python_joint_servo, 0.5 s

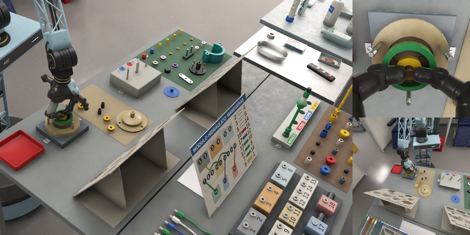R joints 8 21 -15 130 10 30 -106, 508 -169 83, 0 0 -100, 25 97 0, 7, tips 0 -19 158, 30 103 173, 0 12 160, -30 99 174. Torso joints 499. Base. Camera 1143 -1217 1239, -13 73 -67, 93 33 18
arm.servo_j([0.134, 0.364, -0.256, 2.275, 0.181, 0.517, -1.845])
arm.gripper.move(0.007)
arm.move_thumb(0.000, -0.019, 0.158)
arm.move_index(0.030, 0.103, 0.173)
arm.move_middle(0.000, 0.012, 0.160)
arm.move_ring(-0.030, 0.099, 0.174)
torso.move(0.499)
base.move(0.000, 0.000, 0.000)

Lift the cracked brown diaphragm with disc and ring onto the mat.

arm.servo_j([0.009, 0.208, -0.209, 2.303, 0.065, 0.632, -1.797])
arm.gripper.move(0.000)
arm.move_thumb(0.000, -0.008, 0.152)
arm.move_index(0.030, 0.109, 0.169)
arm.move_middle(0.000, -0.006, 0.149)
arm.move_ring(-0.030, 0.095, 0.177)
